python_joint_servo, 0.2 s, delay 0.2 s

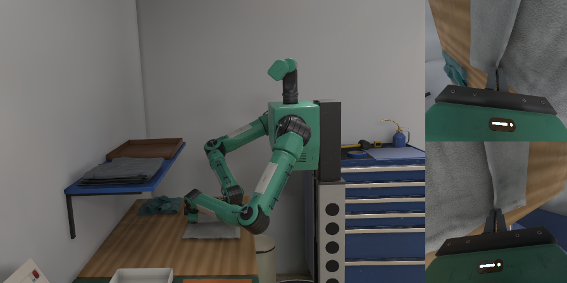R joints 70 -11 -116 90 80 -100 109, 336 63 28, -1 -55 -84, 0 -84 55, 4. L joints 30 31 -53 97 -115 58 44, 549 48 28, 13 -63 -76, 0 77 -64, 4. Torso joints 685. Base. Camera 307 1869 753, 7 -98 -18, -100 -6 -5
right.servo_j([1.220, -0.201, -2.032, 1.564, 1.395, -1.751, 1.900])
right.gripper.move(0.004)
left.servo_j([0.532, 0.540, -0.920, 1.688, -2.008, 1.021, 0.766])
left.gripper.move(0.004)
torso.move(0.685)
base.move(0.000, 0.000, 0.000)

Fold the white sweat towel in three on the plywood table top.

right.servo_j([1.218, -0.203, -2.033, 1.561, 1.394, -1.751, 1.900])
right.gripper.move(0.024)
left.servo_j([0.532, 0.540, -0.919, 1.684, -2.003, 1.020, 0.762])
left.gripper.move(0.024)
